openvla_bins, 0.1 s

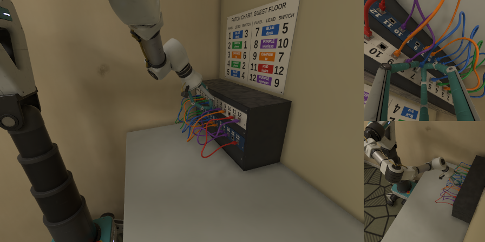R 126 -62 766, 54 58 61, -54 -31 78, 7, tips 0 -21 198, 4 1 200, -4 1 199. Base. Camera 1262, -6 -92 -40

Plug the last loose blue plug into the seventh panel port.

128 128 128 128 128 128 17 128 128 128 128 128 128 128 128 128 128 128 128
